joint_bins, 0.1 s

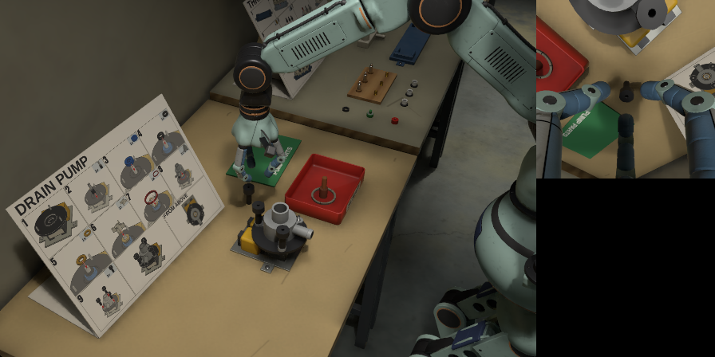R joints -28 37 78 -4 58 6, 503 279 138, -1 0 -100, 91 41 -1, 36, tips 0 -26 146, 22 13 146, -23 13 146. Torso joints 272. Base. Camera -73 1094 976, 42 -63 -65, -83 -56 1

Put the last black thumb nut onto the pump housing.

131 132 125 127 125 87 66 128 128 128 128 128 128 128 128 128 128 128 128 128
